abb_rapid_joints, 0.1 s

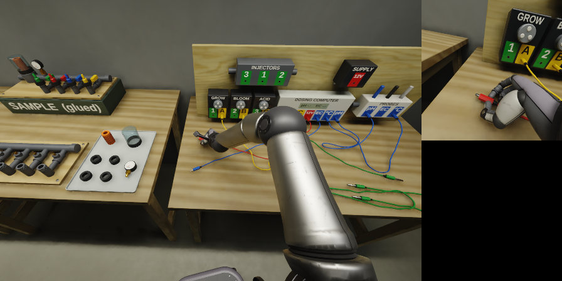R joints 108 12 18 80 14 21 15, 663 -93 9, 34 51 -79, 84 -55 1, 3, tips 14 27 90, 15 46 92, 5 37 54, -8 34 49. Torso joints 711. Base. Head -12 48. Camera 128 -18 603, 66 -14 -74, -21 -98 0
MoveAbsJ [108.2,11.8,18.4,79.7,14.1,21.3,15.3], vmax, fine, tool0;
g_MoveTo 2.6;
Set_thumb [14.4,26.5,90.3];
Set_index [15.4,46.4,92.1];
Set_middle [5.2,37.0,54.0];
Set_ring [-8.3,34.5,48.9];
Set_torso [711.4];
Set_base [0.0,0.0,0.0];
Set_head [-12.0,47.9];

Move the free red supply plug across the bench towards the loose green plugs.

MoveAbsJ [108.4,11.9,18.4,79.8,14.2,21.2,15.3], vmax, fine, tool0;
g_MoveTo 0.0;
Set_thumb [15.0,31.5,88.3];
Set_index [16.1,41.5,89.7];
Set_middle [5.2,37.4,53.5];
Set_ring [-8.3,34.6,48.7];
Set_base [0.0,-0.1,0.0];
